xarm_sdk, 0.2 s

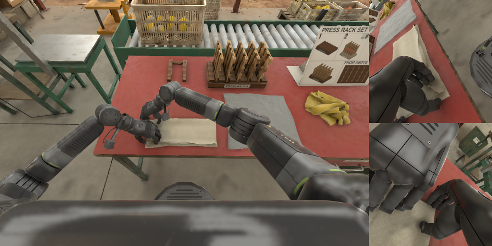R 442 159 818, 0 0 -100, -1 100 0, 36, tips 15 21 124, 21 72 125, 4 72 125, -13 73 122, -28 75 109. L 335 161 820, -1 0 -100, -2 100 0, 36, tips 15 -21 125, 21 -72 125, 4 -72 125, -12 -73 122, -27 -75 109. Base. Head 0 57. Camera 68 2 1415, 53 0 -85, 0 -100 0
right.set_servo_cartesian([442.2, 159.0, 818.1, -179.9, -0.2, -179.2])
right.set_gripper_position(316)
right.move_thumb(15.2, 21.4, 124.2)
right.move_index(21.0, 72.1, 125.2)
right.move_middle(4.0, 72.1, 125.4)
right.move_ring(-12.6, 72.7, 121.9)
right.move_little(-27.6, 75.1, 109.1)
left.set_servo_cartesian([335.4, 160.8, 820.1, -179.8, -0.3, -178.7])
left.set_gripper_position(321)
left.move_thumb(15.2, -21.1, 124.7)
left.move_index(20.9, -72.4, 125.2)
left.move_middle(4.0, -72.3, 125.5)
left.move_ring(-12.4, -72.6, 122.0)
left.move_little(-27.3, -74.9, 108.9)
base.move(0.0, 0.0, 0.0)
head.move(0.1, 57.4)

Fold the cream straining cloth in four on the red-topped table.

right.set_servo_cartesian([442.0, 159.8, 814.9, -179.9, -0.2, -179.1])
right.move_thumb(15.4, 21.3, 124.2)
right.move_index(20.8, 71.7, 125.2)
right.move_middle(3.9, 72.8, 124.9)
right.move_ring(-12.6, 72.6, 121.9)
right.move_little(-27.6, 74.6, 109.2)
left.set_servo_cartesian([335.2, 160.7, 818.0, -179.8, -0.2, -178.7])
left.set_gripper_position(320)
left.move_thumb(15.3, -21.1, 124.7)
left.move_index(20.9, -72.8, 125.6)
left.move_middle(4.0, -71.9, 124.9)
left.move_ring(-12.4, -72.5, 122.0)
left.move_little(-27.3, -74.7, 108.9)
head.move(0.2, 57.3)
